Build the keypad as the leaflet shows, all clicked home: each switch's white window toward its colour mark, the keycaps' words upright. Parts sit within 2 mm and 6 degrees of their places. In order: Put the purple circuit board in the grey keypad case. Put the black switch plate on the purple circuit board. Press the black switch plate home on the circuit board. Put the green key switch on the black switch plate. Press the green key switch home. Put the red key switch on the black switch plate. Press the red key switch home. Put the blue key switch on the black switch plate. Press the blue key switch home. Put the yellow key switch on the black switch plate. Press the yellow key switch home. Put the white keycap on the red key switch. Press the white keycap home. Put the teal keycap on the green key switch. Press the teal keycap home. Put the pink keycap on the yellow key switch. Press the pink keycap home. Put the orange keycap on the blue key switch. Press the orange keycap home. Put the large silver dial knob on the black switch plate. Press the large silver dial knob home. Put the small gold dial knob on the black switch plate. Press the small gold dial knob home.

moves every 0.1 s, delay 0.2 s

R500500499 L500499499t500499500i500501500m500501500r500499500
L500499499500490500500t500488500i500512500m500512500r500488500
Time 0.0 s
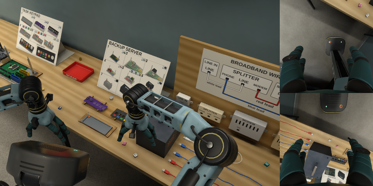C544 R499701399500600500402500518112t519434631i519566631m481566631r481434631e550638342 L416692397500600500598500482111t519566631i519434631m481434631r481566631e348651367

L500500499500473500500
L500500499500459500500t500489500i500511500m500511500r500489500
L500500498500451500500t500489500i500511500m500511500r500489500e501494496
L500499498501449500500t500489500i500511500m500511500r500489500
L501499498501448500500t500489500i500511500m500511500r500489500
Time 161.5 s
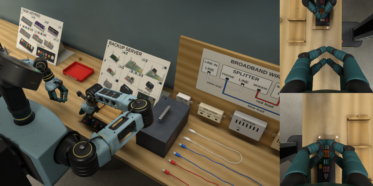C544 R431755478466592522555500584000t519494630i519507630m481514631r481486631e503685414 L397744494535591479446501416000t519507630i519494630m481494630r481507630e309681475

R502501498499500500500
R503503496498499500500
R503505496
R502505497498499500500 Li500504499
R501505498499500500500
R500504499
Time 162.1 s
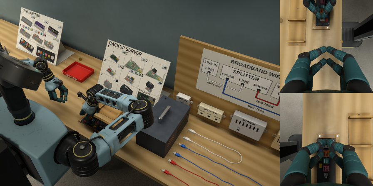C544 R432756477466592520554501584000t519494630i519507630m481514631r481486631e503685414 L397744494535591479446501416000t519507630i519494630m481494630r481507630e309681475

hold
hold
R500501499
hold
hold
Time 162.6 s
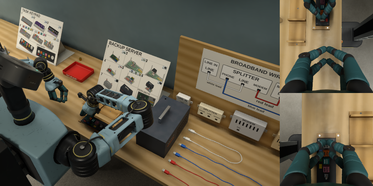C544 R432758477466592520554502584000t519494630i519507630m481513631r481486631e503686414 L397744494535591479446501416000t519507630i519494631m481494630r481507630e309681475

Ri500496499
hold
Rt500501500i500497499m500496499r500505498
Rt500496501i500503500m500500499r500501499
Rt500488501i500512500m500505500r500496499
Rt500485501i500515501m500508501r500494500
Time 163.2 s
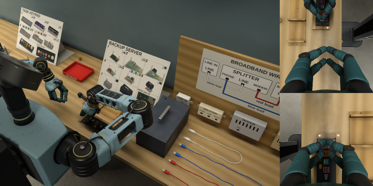C544 R432758477466592519554502584000t519494630i519507631m481513631r481486631e503686414 L397744494535591479446501416000t519507630i519494631m481494630r481507630e309681475

Rr500494500
Rt500494500i500507500m500505500
R500499498m500502500
Rt500501500
Rt500501500
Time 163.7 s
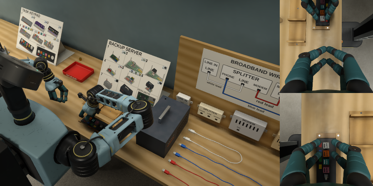C544 R432758477466592519554502584026t519479631i519521631m481520631r481480631e503686414 L397744494535591479446501416000t519507630i519494631m481494630r481507630e309681475

hold
R500497499i500499500
R500492499
R500489499
R500491498
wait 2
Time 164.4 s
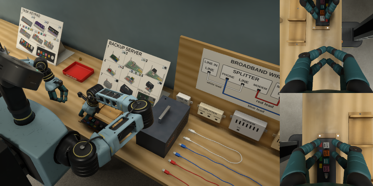C544 R432756477466592520554502584026t519479631i519521631m481521631r481479631e503685414 L397744494535591479446501416000t519507630i519494631m481494630r481507630e309681475

R501499499
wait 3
R500499499t500502499i500498499m500497499r500503499
R500499500t500508498i500489497m500488497r500511497 Li500503498
Rt500505500i500496500m500495500r500505500
R499499500t500504501i500497501m500496501r500503501
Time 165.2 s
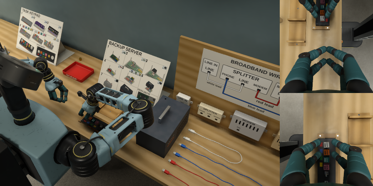C544 R432755477466592519554502584024t519480631i519520631m481520631r481480631e503685414 L397744494535591479446501416000t519507630i519494631m481494630r481507630e309681475

Rt500503501i500499502m500498502r500502502
Rt500504500i500497501m500496501r500503501
Rt500506500i500496500m500495500r500505500
Rt500505500i500495500m500494500r500506500
R500501499t500505500i500495500m500494500r500506500
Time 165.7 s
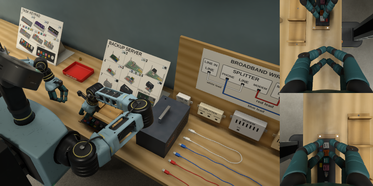C544 R432755477466592519554502584010t519488631i519514631m481513632r481486631e503685414 L397744494535591479446501416000t519507630i519494630m481494630r481507630e309681475

R500503499t500505500i500495500m500494500r500505500
R500505499t500504500i500495500r500505500e498499502
R500505498t500503500i500495500
R500506499t500506497i500491496m500489495r500511495
R500507499t500503498i500494497m500492496r500508496
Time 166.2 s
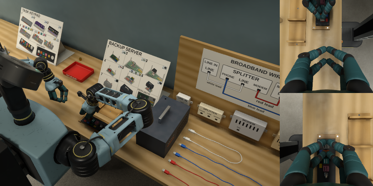C544 R432756478466592520554502584000t519494631i519508631m481507632r481492632e503685414 L397744494535591479446501416000t519507630i519494630m481494630r481507630e309681475

R500508499i500496497m500493497r500506497
R500508499
hold
R500507498 Li500504499
hold
R500506498
R501502498
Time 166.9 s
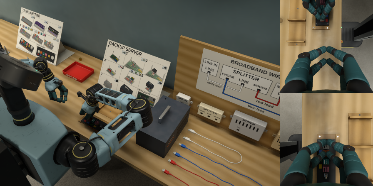C544 R431756478467592520554502584000t519495631i519507631m481507631r481491631e502684415 L397744494535591479446501416000t519507630i519494630m481494630r481507630e309681475

R501498498t500502499i500496498
R501495498
R501493498
hold
Ri500497499
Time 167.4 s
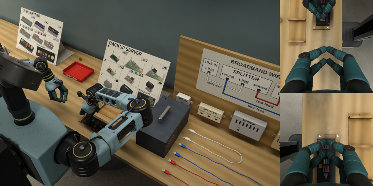C544 R432756478466592519554502584000t519495631i519507630m481506632r481491632e502684415 L397744494535591478446501416000t519507630i519494630m481494630r481507630e309682475

hold
R500499499
hold
Rt500501499
R500496498 L508500502500497500500t500501500i500501499m500501499r500499499
R500491498m500496497 L520502507500491500500t500509501i500492501m500492501r500508501
R503482498t500502499 L536504514500481500500t500518501i500482501m500482501r500517501e525490521
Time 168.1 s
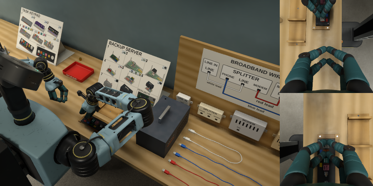C544 R432755477466592519554502584000t519495631i519508631m481505631r481493631e503684414 L397744494535591479446501416000t519507630i519494630m481494630r481507630e309682475

R508473496m500496498 L551505521500469500500t500518501i500480501m500480501r500519501
R520467492 L561506525501458499500t500512500r500514500
R535465485 L567506526501449499500m500492500r500507500
R549465480r500504498 L568506526501443498500t500501500i500498500m500498500r500502500
R558466476 L569506526501441498500t500499500
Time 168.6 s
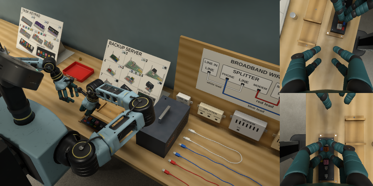C544 R434747477466592520554502584000t519494630i519508631m481506631r481493631e505680412 L411746501538592489473500404033t519525631i519476632m481476631r481524631e320678484

R562468475 L569506526502441497500r500499500
R563469474 L569506526502442498500e585494515
R564469474i500496498e522492451 L566506525502447498500m500501500
R564469474m500496498e518491451 L561506523502455498500t500499500i500501500r500499500
R562469475 L552508519502466498500
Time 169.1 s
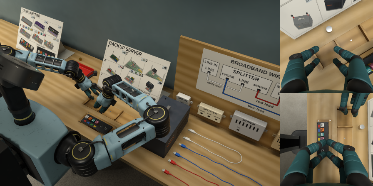C544 R456733468466592520554501584000t519494630i519508631m481506631r481493631e518675394 L439750514534592520550500414035t519526631i519474632m481474631r481526631e348675494

R558471476 L542511516502475498500
R553473479 L529514511502484498500
R546477481 L516516507
R535483485 L507513503
R520489491 L501508501
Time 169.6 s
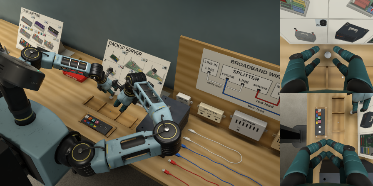C544 R481721459466592520554501584000t519494630i519507630m481506631r481493631e524673375 L459754522522591535585500447033t519525631i519475632m481475631r481525631e376678493

Ri500497499
hold
Rr500503498
hold
hold
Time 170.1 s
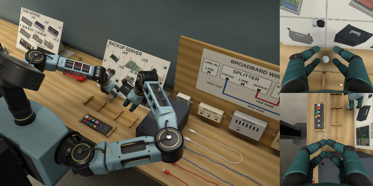C544 R491717455466592520554502584000t519494630i519507630m481506631r481493631e525673369 L461757523521591537586500450033t519525631i519475632m481475631r481525631e378680492

Rm500497498
hold
R498500500 L498499500
hold
R498500500
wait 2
L498503500500500501500
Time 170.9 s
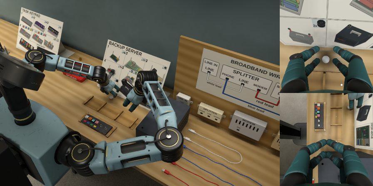C544 R490717455466592520554502584000t519494630i519507630m481506630r481493630e525673370 L461757523522590537586500450033t519525631i519475632m481475631r481525631e378680492

L497507501
L497511501
L498512500
L499511500
L499509499
hold
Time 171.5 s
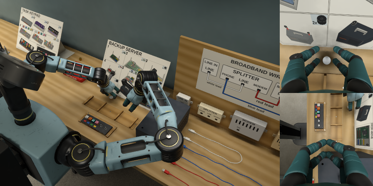C544 R490717455466592520554502584000t519494630i519507630m481506630r481493630e525673370 L461761524521591537586501450033t519525631i519475632m481475631r481525631e379682492

L499503499
hold
Ri500496499 Lt500495500i500506500m500506500r500495500
hold
Lt500495500i500506500r500495500
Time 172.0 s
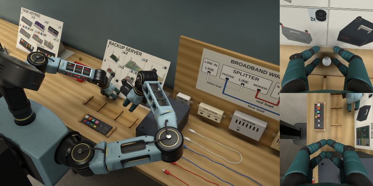C544 R490717455466592520554502584000t519494630i519507630m481506630r481493630e525673370 L461763524521591537586501450033t519525631i519475632m481475631r481525631e379683492

Lt500495500i500506500m500506500r500495500
Lt500495500i500506500m500506500r500495500
Lt500495500i500506500m500501500r500499500
Lt500495500i500506500
Lt500495500i500506499
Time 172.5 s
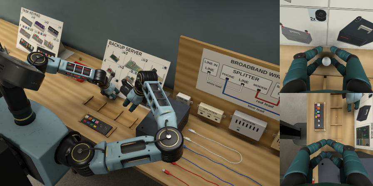C544 R490717455466592520554502584000t519494630i519507631m481506630r481493630e525673370 L461763524521591537586501450016t519516631i519484632m481482632r481519632e379683492

Lt500495499i500506499
Lt500495500i500506500
Lt500495500i500505500
Lt500496500i500504500
Lt500499499i500501499m500503499r500497499
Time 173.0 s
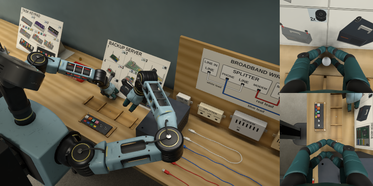C544 R490717455466592520554502584000t519494630i519507631m481506630r481493630e525673370 L461763524521591537586501450002t519510631i519491631m481481632r481520632e379683492

Lt500497498i500506497m500508497r500492497
Lt500494497i500511495m500513496r500487496
Lt500493497i500512494m500515495r500485495
Lt500498499i500503498m500506498r500494498
hold
Li500503499
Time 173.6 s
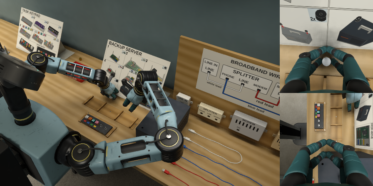C544 R490717455466592520554502584000t519494630i519507631m481506630r481493630e525673370 L461763524521591537586501450000t519507630i519495630m481482631r481518631e379683492

Lt500499500i500503499
hold
Lt500499499
Lt500498499i500504498
hold
Ri500497499
hold
hold
Ri500497498
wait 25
L499498499
L499495499
L499483498500501500500
L498472493500504500500i500503499
L498466478500513500500
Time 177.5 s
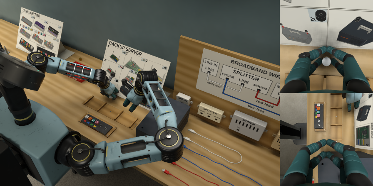C544 R490717455466592520554502584000t519494630i519507630m481506630r481493630e525673370 L461763524521591537586501450000t519508630i519495630m481482631r481519631e379683492

L497467460500524500500
L497475444499537500500
L497483435499546500500
L497488432499552500500
L497490431499555500500
